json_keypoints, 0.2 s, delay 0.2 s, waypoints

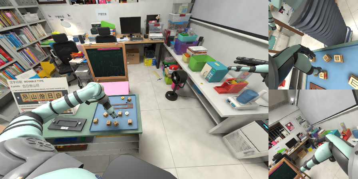R 510 -205 470, 51 85 -16, 86 -52 -2, 81, tips 13 -10 103, 18 89 104, 3 90 105. L 344 285 115, 20 4 -98, 43 89 12, 40, tips 13 -14 105, 18 -66 105, 4 -68 105. Base. Camera 112 30 641, 66 26 -70, 35 -94 -3
{"right": {"points": [449.0, -307.0, 489.4, 466.7, -179.4, 471.6, 552.8, -231.3, 469.1], "thumb": [12.6, -10.3, 103.3], "index": [17.8, 89.0, 104.3], "middle": [3.4, 89.6, 105.3]}, "left": {"points": [320.2, 280.9, 232.6, 357.1, 312.3, 118.8, 331.2, 258.5, 111.4], "thumb": [12.9, -14.3, 104.6], "index": [17.6, -66.4, 105.5], "middle": [3.5, -67.6, 105.1]}, "base": [0.0, 0.0, 0.000]}

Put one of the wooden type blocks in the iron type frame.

{"right": {"points": [449.9, -307.2, 488.7, 467.7, -179.5, 470.9, 553.8, -231.5, 468.7]}, "left": {"points": [325.0, 271.0, 201.5, 343.0, 299.6, 82.0, 312.9, 243.3, 81.1], "thumb": [12.9, -10.8, 104.4], "index": [17.6, -68.2, 105.3], "middle": [3.5, -67.5, 104.8]}, "base": [0.1, -0.4, 0.000]}
